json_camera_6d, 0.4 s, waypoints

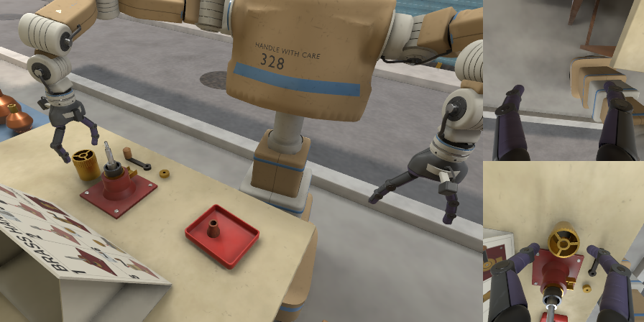R -459 -34 767, -6 79 61, 38 -55 75, 77, tips 0 -47 146, 0 47 147. L 365 102 580, -6 79 61, -94 -25 23, 126, tips 0 75 146, 0 -74 147. Base. Camera 1368, 6 -79 -61
{"right": {"position": [-0.459, -0.034, 0.767], "rotation": [-0.924, -0.279, 0.260, 0.376, -0.549, 0.746], "gripper": 0.077, "thumb": [0.000, -0.047, 0.146], "index": [0.000, 0.047, 0.147]}, "left": {"position": [0.365, 0.102, 0.580], "rotation": [-0.334, 0.562, -0.757, -0.940, -0.252, 0.228], "gripper": 0.126, "thumb": [0.000, 0.075, 0.146], "index": [0.000, -0.074, 0.147]}, "base": [0.000, 0.000, 0.000]}

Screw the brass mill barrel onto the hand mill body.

{"right": {"position": [-0.459, -0.021, 0.777], "rotation": [-0.924, -0.278, 0.260, 0.376, -0.549, 0.746], "gripper": 0.065, "thumb": [0.000, -0.040, 0.146], "index": [0.000, 0.040, 0.147]}, "left": {"position": [0.364, 0.102, 0.580], "rotation": [-0.334, 0.562, -0.757, -0.940, -0.252, 0.228], "gripper": 0.126, "thumb": [0.000, 0.075, 0.146], "index": [0.000, -0.074, 0.147]}, "base": [0.000, 0.000, 0.000]}
